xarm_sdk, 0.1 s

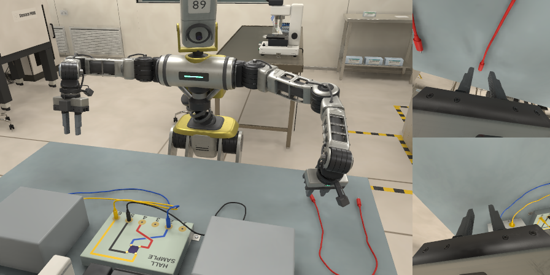R 374 -379 163, 26 0 -97, 0 100 0, 33. L 397 464 45, -48 -13 -86, 26 -96 0, 33. Base. Camera 1294 343 684, -86 -22 -46, -24 97 -2
right.set_servo_cartesian([374.4, -379.1, 162.8, 179.9, 14.9, 179.8])
right.set_gripper_position(257)
left.set_servo_cartesian([396.6, 463.5, 44.8, 179.8, 30.2, 15.1])
left.set_gripper_position(258)
base.move(0.0, 0.0, 0.0)

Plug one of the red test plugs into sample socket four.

left.set_servo_cartesian([390.6, 462.5, 33.1, 179.8, 30.2, 15.1])
left.set_gripper_position(235)
